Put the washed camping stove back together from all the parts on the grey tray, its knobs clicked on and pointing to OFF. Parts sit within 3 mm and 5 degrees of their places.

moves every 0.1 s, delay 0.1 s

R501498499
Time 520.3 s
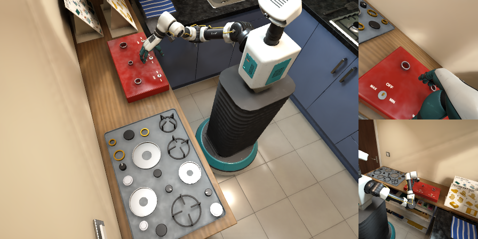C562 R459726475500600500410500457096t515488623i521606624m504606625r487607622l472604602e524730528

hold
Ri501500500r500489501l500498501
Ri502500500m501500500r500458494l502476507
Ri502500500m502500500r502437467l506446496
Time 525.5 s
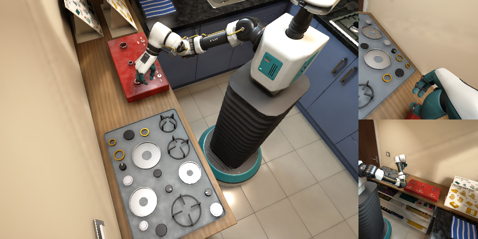C562 R461697406500600500425500434017t515531624i523563625m506563626r490540566l479539559e510706474

B507521535
B503510518
hold
hold
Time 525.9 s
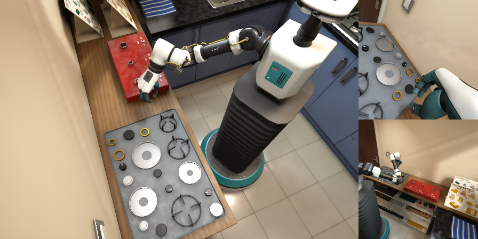C562 R465697386500600501431500427017t515531624i523563625m506563626r490540566l479539559e508705456

hold
hold
hold
hold
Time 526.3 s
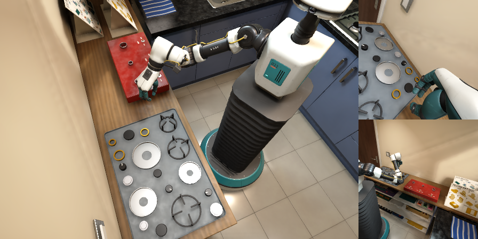C562 R464698388500600500431500428017t515531624i523563625m506563626r490540566l479539559e508706455

hold
hold
hold
hold
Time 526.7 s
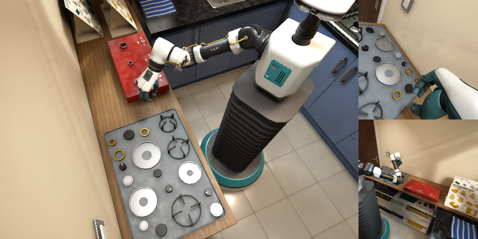C562 R465697387500600500431500428017t515531624i523563625m506563626r490540566l479539559e508706454

hold
R500498496499500500500
R496499493498501500500
R491502489496501500500
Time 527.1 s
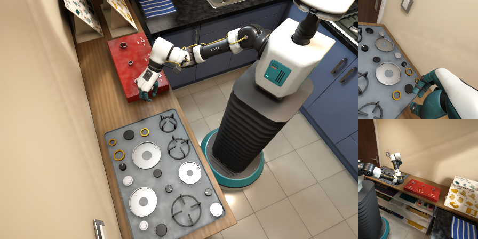C562 R464698387500600499431500428017t515531624i523563625m506563626r490540566l479539559e509706454

R487504484494501500500
R483506480492502500500
R480508475491503501500
R478511470491504501500
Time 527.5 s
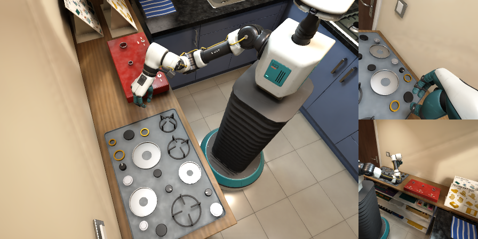C562 R458700380501599489429493430017t515531624i523563625m506563626r490540566l479539559e510709448

R478515465491503501500
R479519461492503502500
R482522458493503502500
R486524453494502502500
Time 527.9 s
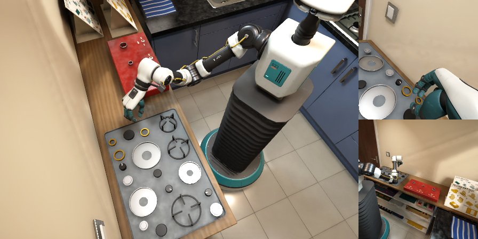C562 R448708364499597477426484434017t515531624i523563625m506563626r490540566l479539559e513715432

R492525450496501503500
R499526446498500504500
R506525443499498505500
R512524441500496505500
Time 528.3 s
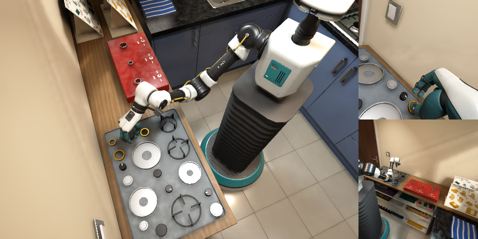C562 R444719342496596473427479436017t515531624i523563625m506563626r490540566l479539559e521717412

R518521442502495505500
R523517444503494506500
R527514447502494507500
R528510453502494506500
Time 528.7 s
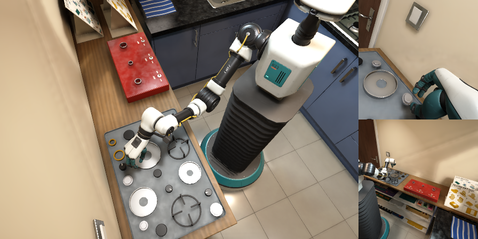C562 R452728318491596475434475429017t515531624i523563625m506563626r490540566l479539559e531714394

R527507459502493506500
R524504466502494505500
R521503473502495504500
R515500482501496503500
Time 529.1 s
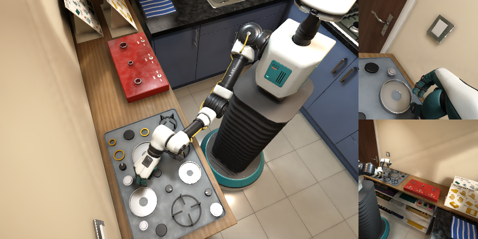C562 R462732301486596477442473423017t515531624i523563625m506563626r490540566l479539559e539711384

R509499490
hold
hold
hold
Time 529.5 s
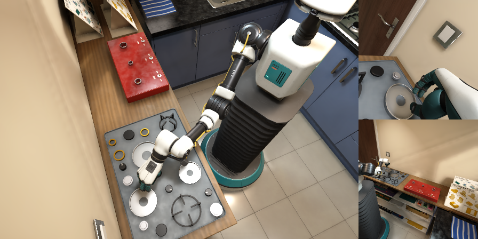C562 R465732298484596477445473421017t515531624i523563625m506563626r490540566l479539559e542709381

hold
hold
R502499501
hold
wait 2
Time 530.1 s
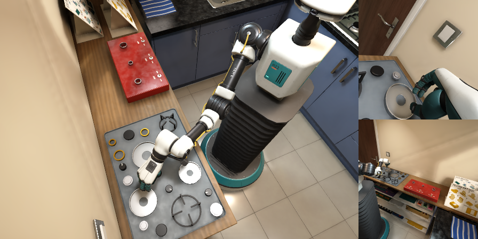C562 R465732298485596477445473421017t515531624i523563625m506563626r490540566l479539559e542710381

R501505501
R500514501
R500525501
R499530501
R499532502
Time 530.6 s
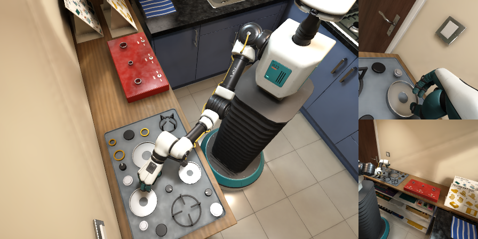C562 R464738298485596477445473421017t515531624i523563625m506563626r490540566l479539559e542711382

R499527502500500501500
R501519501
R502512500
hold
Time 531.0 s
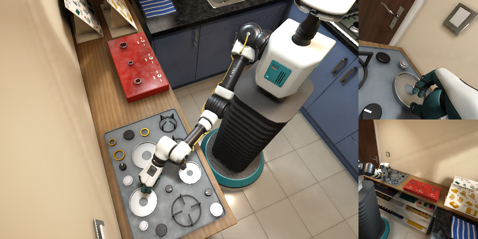C562 R463751299484596478445472421017t515531624i523563625m506563626r490540566l479539559e542712384

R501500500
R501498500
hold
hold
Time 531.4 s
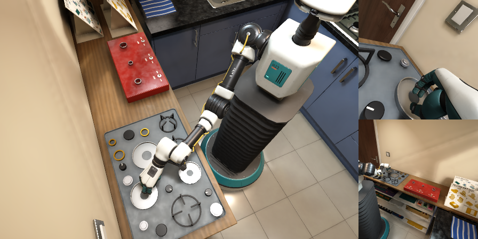C562 R463753299484596477445472421017t515531624i523563625m506563626r490540566l479539559e542712384

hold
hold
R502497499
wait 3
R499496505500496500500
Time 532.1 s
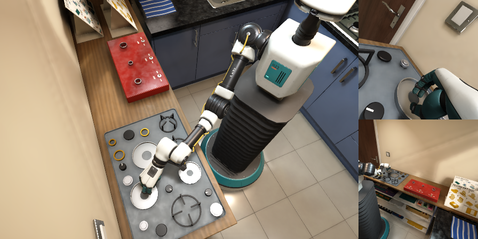C562 R463752299484596477445472421017t515531624i523563625m506563626r490540566l479539559e542712384

R497494509500492500500
R494493514500487500500
R493493517500483500500
R493494518500483500500
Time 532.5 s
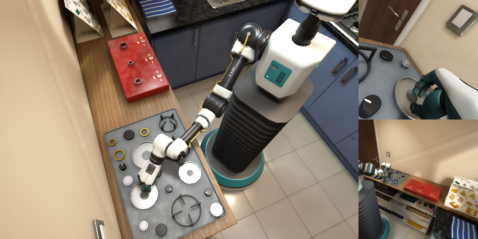C562 R462751302487596476454472416017t515531624i523563625m506563626r490540566l479539559e538713387

R494497515500485500500
R497503511500489500500
R499506507500493500500
R501505503500497499500
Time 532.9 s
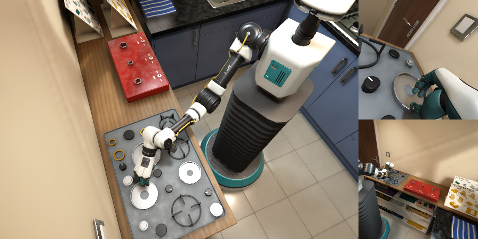C562 R459751308491596474473472408017t515531624i523563625m506563626r490540566l479539559e531712392

hold
hold
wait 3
R501499501
hold
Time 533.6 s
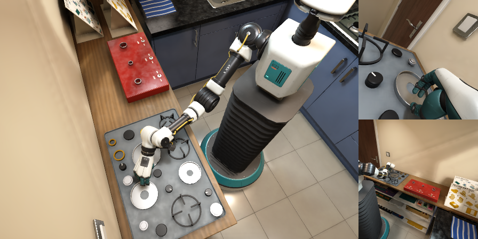C562 R459752309493596473475472407017t515531624i523563625m506563626r490540566l479539559e530712393

hold
hold
R502500500
R502502500
R502504500
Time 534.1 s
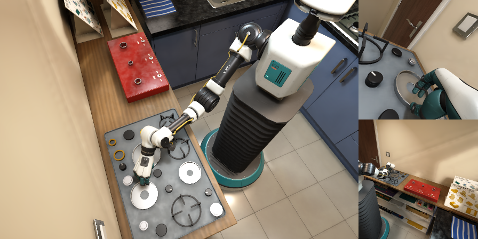C562 R459753309493596473475473407017t515531624i523563625m506563626r490540566l479539559e529712393

R502504500
R502503500
R502504500
R502504500
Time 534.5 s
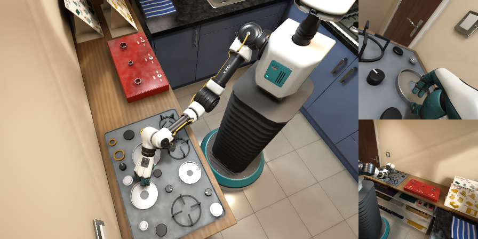C562 R459755309493596473475473407017t515531624i523563625m506563626r490540566l479539559e530712393

R502504500
R501503499
R501504500
R501504500
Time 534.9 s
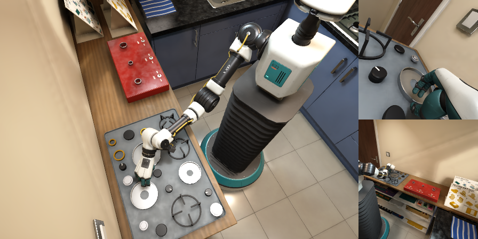C562 R459758309493596473475473407017t515531624i523563625m506563626r490540566l479539559e529712392

R502504501
R502503500
R502504500
R502498500t500499500
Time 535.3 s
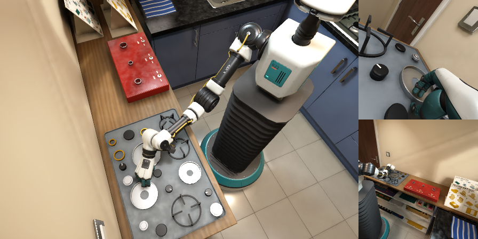C562 R459760309493596473475472407017t515531624i523563625m506563626r490540566l479539559e529711392

hold
hold
hold
hold
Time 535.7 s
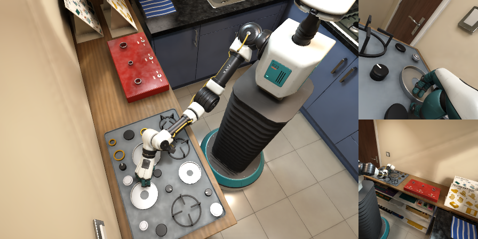C562 R459760309493596474475473407018t515530624i523563625m506563626r490540566l479539559e529711392

hold
R501499500
Rt500505500i500496500m500495500
hold
Ri500495500m500494500
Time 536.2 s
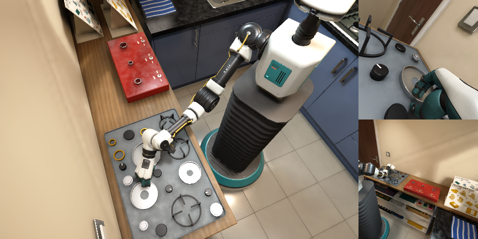C562 R459760309493596474475473407014t515532624i523561625m506561626r490540566l479539559e529711392

Rt500504500i500495500m500494500
Rt500504500i500495500m500494500
R502498500t500504500i500495500m500494499
Rt500504500i500495500m500499499
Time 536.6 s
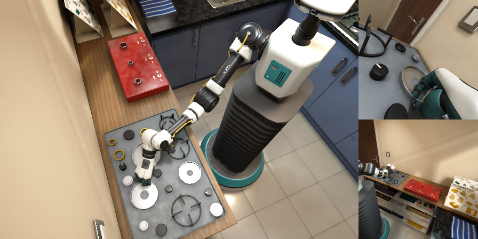C562 R459760309493596473475473407002t515537624i523555626m506554626r490540566l479539559e529711392

Rt500501500i500497500m500498499
Rt502521491i498490495m499489494r500500499l500500499
Rt506540476i495480489m498479487r500500497l500500497
Rt507543472i494479488m498478486
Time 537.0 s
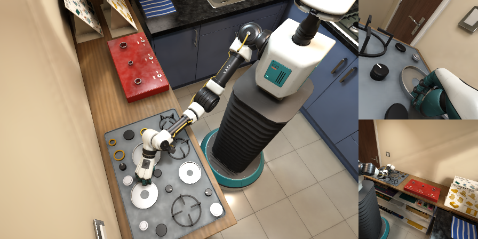C562 R459760309493596473475473407000t515540624i524552625m506552625r490540566l479539559e529711392

Rt506537478i495482490m498480488r500500497l501500497
Rt505535479i495481490r500500497l501501498
Rm498480487r500500497l501501498
Rr500500497l500500498
R502496500
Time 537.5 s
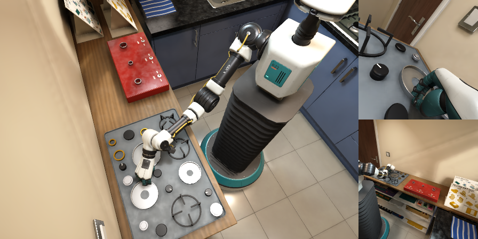C562 R459760309493596473475473407000t515541623i524552625m507552625r490540561l479540555e529711392

R501487501r500501497l500500498
R501476503
R501468514499505501500
R501466527498511501500r499501499l500501499
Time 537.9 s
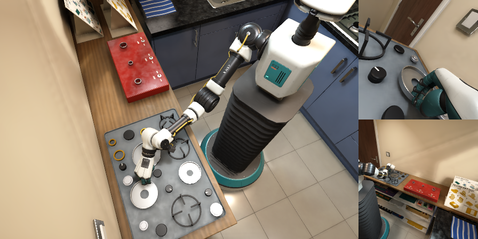C562 R459755309493596473475473407000t515541623i524552625m506552625r491541558l479540553e530712393

R500474538498515501500t506540474i494479488m498477485r499501499l500501499
R499483543498518501500t507544469i493476486m498475483
R499490545498519500500t509547464i493474484m497473480r500501499l500501499
R499491545498519501500
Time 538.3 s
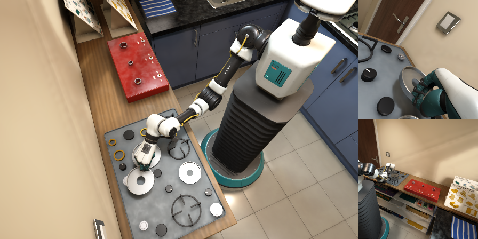C562 R458745323486595473458470415000t515542623i523552625m506552625r490542557l478541552e536724403

R499492545499518501500i494473483r500501499
R499492545499519501500
R498491545499519502500
R499492544499519502500
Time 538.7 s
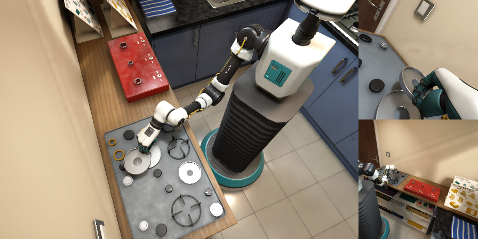C562 R457742343478594476436467430000t516542623i523552625m506552625r490543556l478542551e542732416

R498493544499519501500
R498493544500519500500
R498492545500519500500
R498493545500519500500t508545465
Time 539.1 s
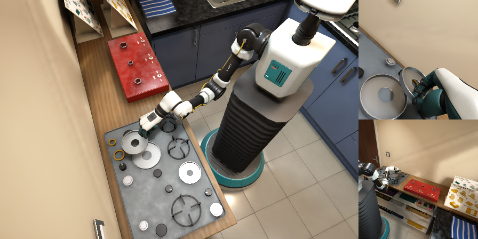C562 R455739362471594481420465450000t516542623i523552625m506552625r490543556l478542551e546736427

R498494544501518500500
R498494544501519500500
R498494544501519501500
R498494544501519501500
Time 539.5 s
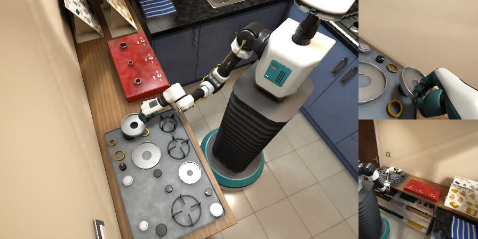C562 R454737381467594490410466474000t515543622i523552625m506552625r490543556l478542551e545737439

R498495544500519500500
R498495544500519500500
R498496544501519500500
R498495544501519500500
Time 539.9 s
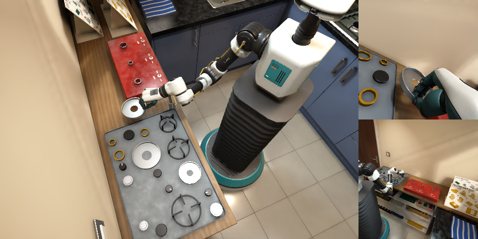C562 R452736400465594499406465500000t515543622i523552625m506552625r490543556l478542551e543734452

R497496543501518500500
R497496543501518500500
R497496543500519500500t508545466i494473483m497472479
R498496542500519500500
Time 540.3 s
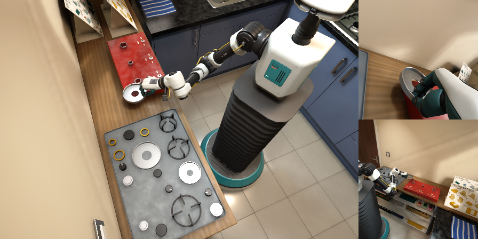C562 R451735420467594509409466525000t515543622i523552625m506552625r490543556l478542551e538728467

R498497539501517500500
R498499533501514500500
R499503522501510500500
R500507513501507500500
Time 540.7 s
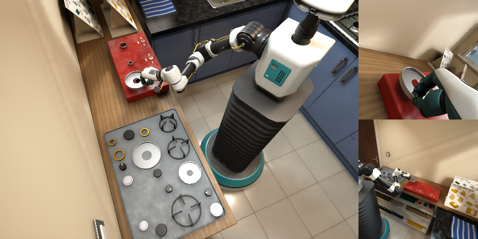C562 R450734437470594516418466546000t515543623i523552625m506552625r490543556l478542551e532717480

hold
R500501500
hold
hold
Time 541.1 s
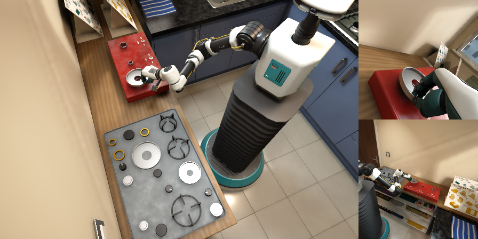C562 R449736441471594519421466551000t515543623i523552625m506552625r490543556l478542551e532716481

Rt507545467
hold
R501498498
R501498497
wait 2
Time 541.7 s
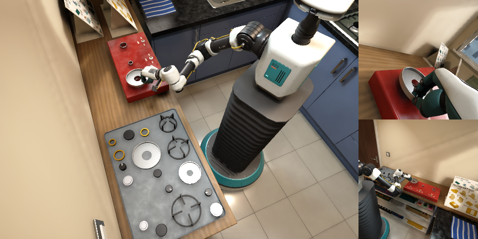C562 R449737440471594519421466551000t515543623i523552625m506552625r490543556l478542551e533717480

hold
R500504499501500501500
R499509498503500502500
R500509497
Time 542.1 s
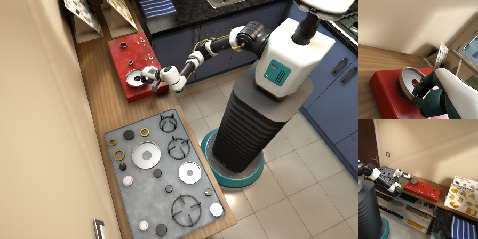C562 R449737440471594519421465550000t515543623i523552625m506552625r490543556l478542551e533718479

R501505497
R501504499
R501505500
R501506499
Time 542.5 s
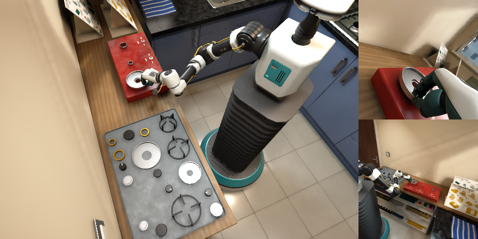C562 R449741440470593521421463550000t515543623i523552625m506552625r490543556l478542551e536722476

R501505499
R500504499
R500504499
R501502498
